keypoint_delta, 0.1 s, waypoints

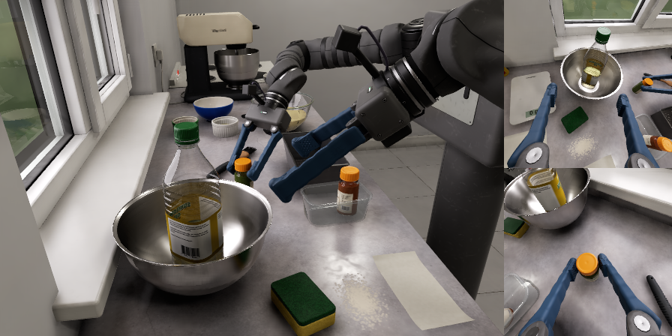R -33 392 804, -44 68 -58, -80 -1 60, 42. L 50 233 487, -73 65 21, 28 0 96, 124. Camera 474, -2 43 90, 100 3 0

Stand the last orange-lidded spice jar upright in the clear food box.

R509472495487499510515500489 L500500500500500500500500500
